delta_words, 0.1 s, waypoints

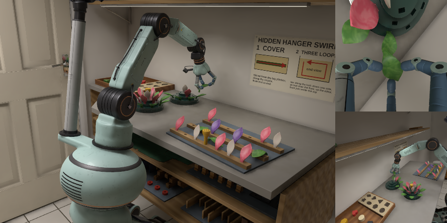R 219 392 1630, 28 94 22, 66 -35 67, 39, tips 0 -26 132, 25 15 132, -23 14 132. Base. Camera 499, 1 32 95, 100 -2 0

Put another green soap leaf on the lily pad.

R left 15 down 10 away 80 tipnear 2 ccw 11 tipright 3 close 15t500502499i494497497m503500499 B500500500
